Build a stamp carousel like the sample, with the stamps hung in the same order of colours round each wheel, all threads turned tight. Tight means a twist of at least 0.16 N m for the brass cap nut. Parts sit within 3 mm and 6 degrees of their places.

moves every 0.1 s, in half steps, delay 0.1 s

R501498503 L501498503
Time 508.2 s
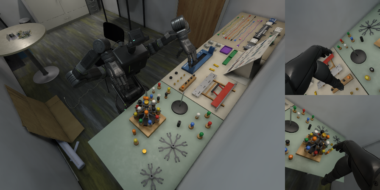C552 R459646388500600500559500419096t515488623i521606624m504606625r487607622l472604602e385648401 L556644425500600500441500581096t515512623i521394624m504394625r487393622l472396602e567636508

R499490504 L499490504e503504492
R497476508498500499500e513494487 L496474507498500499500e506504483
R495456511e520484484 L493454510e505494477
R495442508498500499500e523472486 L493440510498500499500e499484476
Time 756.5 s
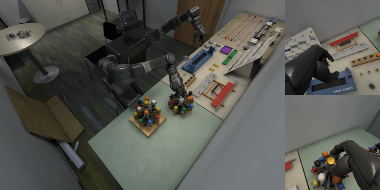C552 R555674389552585494489500401019t515529624i524563625m506564625r490540562l479539556e466622378 L596657488488598484419500559021t515478624i515428626m506457574r490460566l479461559e563654573

R498502504500532500500l500500498
R498502504500538500500
R498504504500538500500i497482493r500501497l500501498
R496504503500538500500
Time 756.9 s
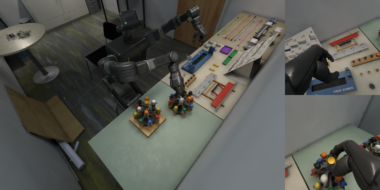C552 R555674390550585483468500405019t512530623i524563626m506566625r490540559l479540554e473622383 L596657488488598484419500558021t515478624i515428626m506457574r490460566l479461559e563654573

R496504503500538500500
R496504503502538501500t508529488m499481492r500501498l500501498
R496504503501532503500
hold
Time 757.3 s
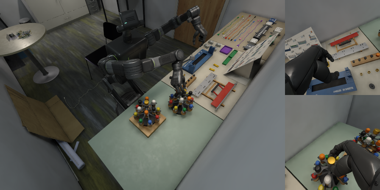C552 R556674390544585472446500416018t511531623i525562626m507567626r490542556l478541551e479623389 L596657488488598484419500558021t515478624i515428626m506457574r490460566l479461559e563654573

R493502501t505515495i498491497m499490496
R494500499500504500500t501500500i499500500m500499500r500500501l500499501
R494498499t500499500i500501500m500501500
Rt500499500i500502500m500502500
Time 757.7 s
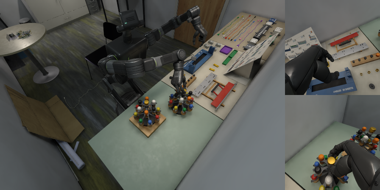C552 R555674390544585472445500417022t510529623i525564626m507567626r490541557l478541552e480623389 L596657488488598484419500559021t515478624i515428626m506457574r490460566l479461559e563654573

Rt500499500i500502500m500502500
Rt500499500i500502500m500503500
Rt502492500i499509499m500507499r500499502l501500502
Rt504490500m500505499r500499504
Rt504492501i499507500l501499505
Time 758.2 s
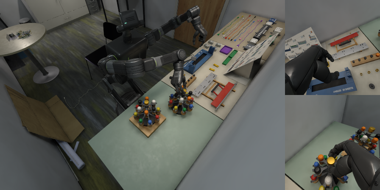C552 R555674389543585471444500417036t512522623i524572625m507573625r490541559l478540554e480623390 L596657488488598484419500559021t515478624i515428626m506457574r490460566l479461559e563654573

R497498501500498500500t502498501
R497498501500492500500t501501501r500500502l500500503
R496498500500484500500r500500502l500500502
R495496497500476500500i500499500l500500502
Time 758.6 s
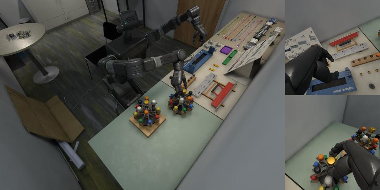C552 R555674390544585473447500415040t514519624i524574626m507574625r490540562l479540557e479623388 L596657488488598484419500559021t515478624i515428626m506457574r490460566l479461559e563654573

R495498497500468500500r500500502
R496498495501462498500r500500502
R495498497501460498500l500500501
R496496495500460500500r500500502
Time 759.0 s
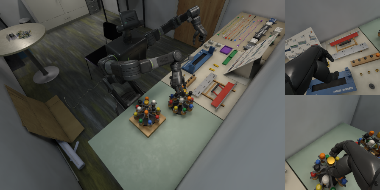C552 R555674389549585483467500406039t515520625i524574626m507574625r490540564l479539559e472622382 L596657488488598484419500559021t515478624i515428626m506457574r490460566l479461559e563654573

R496498498500460500500
R497498496500460500500
R496498498500464500500
R497498496500470500500
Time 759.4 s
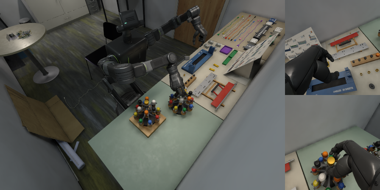C552 R555674389552585496493500400039t515520625i524574626m507574625r490540566l478539560e464622376 L596657488488598484419500559021t515478624i515428626m506457574r490460566l479461559e563654573

R496498498501480498500
R496498498501488498500
hold
hold
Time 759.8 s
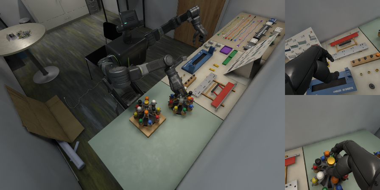C552 R555674389552585503505500400039t515520625i524574626m507574625r490540566l478539560e461623374 L596657488488598484419500559021t515478624i515428626m506457574r490460566l479461559e563654573

hold
hold
R498500499t500503500i500496500m499497500
Rt500506500i500494500m499495500
Ri500494500
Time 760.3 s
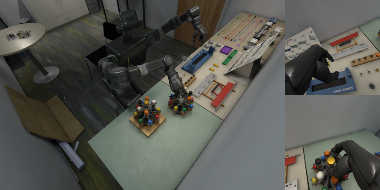C552 R555675389552585503505501400031t515523625i524569626m506571625r490540566l478539560e461624374 L596657488488598484419500559021t515478624i515428626m506457574r490460566l479461559e563654573

Rt500505500i500494500m500495500
Rt500505500i500494500m500495500
Rt500505500i500494500m500495500
Rt500500499i500494500m500495500
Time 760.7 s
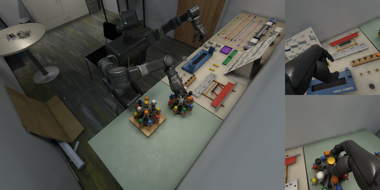C552 R555675389552585503505500400023t515527625i524564626m506566626r490540566l478539560e461624374 L596657488488598484419500559021t515478624i515428626m506457574r490460566l479461559e563654573

Rt501507498i499496499m500497499
Rt502520493i498491496m500492496r500500497l501500498
Rt503532488i497486494m500487494
Rt504534486i497484493m499486493l501500497
R496500500m499485494r500500497l501500497
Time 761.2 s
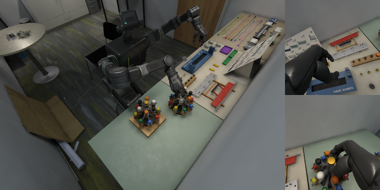C552 R555675389552585503505500400019t515529624i523563625m506565625r491540563l479539557e461624374 L596657488488598484419500559021t515478624i515428626m506457574r490460566l479461559e563654573

R496502500500502500500t503532487
R496502500500514500500r499500497l500500498
R495502502500528500500i498483494m500485493r499500497l500500498
R496502503500536500500
R496502503500538500500r500501497l500501498
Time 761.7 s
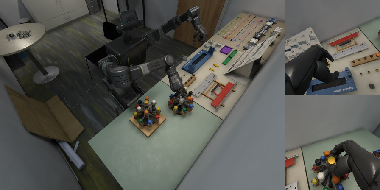C552 R555675389553585497494500400019t514530624i524563625m506566625r490540560l479540554e466623377 L596657488488598484419500558021t515478624i515428626m506457574r490460566l479461559e563654573

R496502503499538502500
R495504502499538502500
R495504502499538502500t508529488m499482492r500501498l500501498
R493504501500538500500
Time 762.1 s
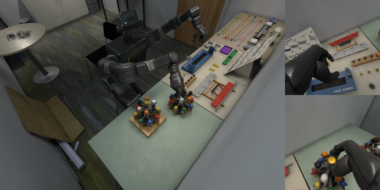C552 R556675390550585485471500404018t510532623i525562625m507567625r490541558l479541553e473623383 L596657488488598484419500558021t515478624i515428626m506457574r490460566l479461559e563654573

R494504499500526500500t511528489r500501499
R492502498t508522493i497487496m499485494
R492500498t503508498i499496498m500495498
R492498498499504502500t499500500i500501500m500501500l500500501
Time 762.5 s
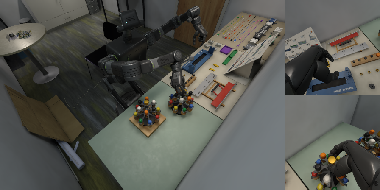C552 R556675390548585479459501409018t511531623i525562626m506567626r490542556l478541551e476623385 L596657488488598484419500559021t515478624i515428626m506457574r490460566l479461559e564654573

Rt500499500i500502500m500502500
Rt499499500i499502500m500502500r500499500
R496498498t500499500i499502500m500503500
Rt500496500i500507500m500505500r500499502l500499501
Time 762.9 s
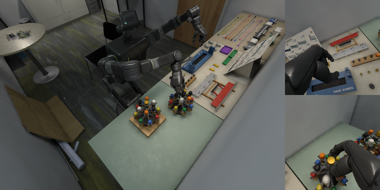C552 R555675390547585478458500409024t510528623i525565626m506569626r490541557l478541552e476623385 L596657488488598484419500559021t515478624i515428626m506457574r490460566l479461559e564654573

Rt503492500i499509500m500506500l500500503
Rt504491501i499507500m500503500r500499506l501498505
Rt504495501l501500503
Rl500500503
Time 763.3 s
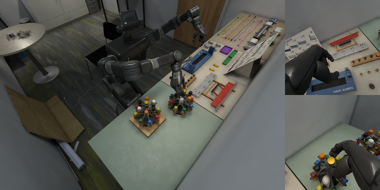C552 R555675389547585478457500410039t513520624i524574626m506575626r490540561l478540556e476623385 L596657488488598484419500559021t515478624i515428626m506457574r490460566l479461559e563654573

R497486501500498500500t501496500i500504500m500504500r500500502l500500502
R496464500501496503500t501491500i500510500m500510500r500500502
R485446503502488508500t500490500r500500502
R467440510505480516500t500493500r500500502l500500501
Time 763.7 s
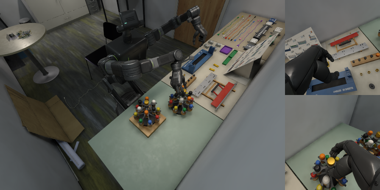C552 R555671389546586479459500409051t515514624i524580626m507581626r490540564l478540558e475620385 L596657488488598484419500559021t515478624i515428626m506457574r490460566l479461559e563654573

R450442516506472522500
R442448519505468525500e452464488
R439454520505468525500l501499501e451464489
R438458521504468527500e448456499
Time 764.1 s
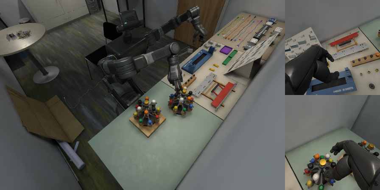C552 R546661393537592489477498403059t515509624i524584626m507584626r490540565l478540559e465614383 L596657488488598484419500559021t515478624i515428626m506457574r490460566l479461559e563654573

R438458521504468527500e447452505
R440460522505468525500e446450512
R448462517504472522500e452456513
R458472514504480518500e466472509
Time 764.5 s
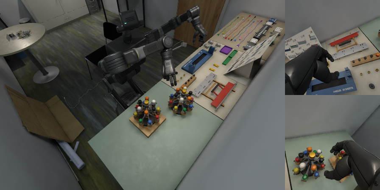C552 R534654397522598498498498400060t515509624i524584626m507584626r490540566l479539560e455604384 L596657488488598484419500559021t515478624i515428626m506457574r490460566l479461559e563654573

R475482509503488511500
R488492505502494505500
R496496500
hold
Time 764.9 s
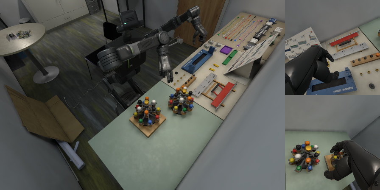C552 R530651399515599501506500400060t515509624i524584626m507584626r490540566l479539560e452603384 L596657488488598484419500559021t515478624i515428626m506457574r490460566l479461559e564654573

hold
hold
hold
hold
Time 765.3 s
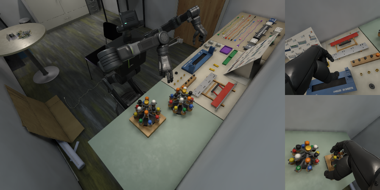C552 R530651399515599501506500400060t515509624i524584626m507584626r490540566l479539560e452603384 L596657488488598484419500559021t515478624i515428626m506457574r490460566l479461559e564654573

hold
hold
hold
hold
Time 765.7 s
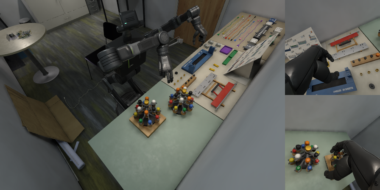C552 R530651399515599501506500400060t515509624i524584626m507584626r490540566l479539560e452603384 L596657488488598484419500559021t515478624i515428626m506457574r490460566l479461559e564654573

done
